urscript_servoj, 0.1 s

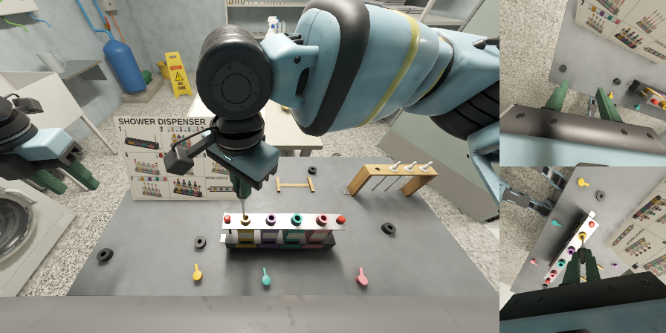R joints 130 12 -86 109 106 -93 -42, 366 15 1064, 1 -1 -100, 65 76 0, 11. L joints 127 76 -84 124 -77 102 -122, 381 357 1055, 1 -1 -100, 15 -99 1, 52. Torso joints 427. Base. Head 0 48. Camera 182 0 1334, 67 0 -74, 0 -100 0
servoj([2.2668, 0.2079, -1.4930, 1.8969, 1.8559, -1.6200, -0.7330]) # right
rq_move(230) # right
servoj([2.2195, 1.3236, -1.4743, 2.1647, -1.3498, 1.7854, -2.1217]) # left
rq_move(134) # left
set_torso([0.427])
set_base([0.000, 0.000, 0.0000])
set_head([-0.0005, 0.8379])

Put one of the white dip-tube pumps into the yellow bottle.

servoj([2.2072, 0.2110, -1.5504, 1.9321, 1.7763, -1.5684, -0.7150]) # right
rq_move(236) # right
servoj([2.2220, 1.3236, -1.4723, 2.1645, -1.3479, 1.7876, -2.1215]) # left
